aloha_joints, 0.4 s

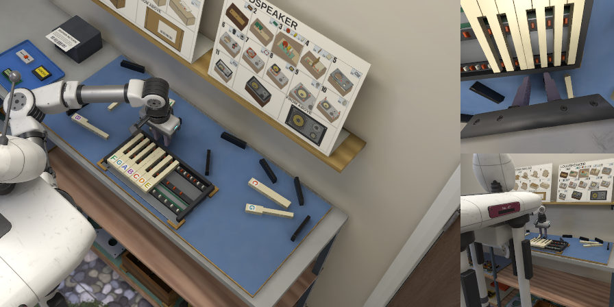R joints -66 101 72 116 77 98 120, 670 46 62, 9 1 -100, -12 99 0, 27. Torso joints 447. Base. Camera -78 -715 1480, 48 33 -81, 65 -76 7
[-1.154, 1.757, 1.257, 2.030, 1.340, 1.710, 2.102, 0.25, 0.447, 0.000, 0.000, 0.000]

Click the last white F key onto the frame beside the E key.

[-1.182, 1.733, 1.312, 1.853, 1.493, 1.650, 2.237, 0.25, 0.447, 0.000, 0.000, 0.000]
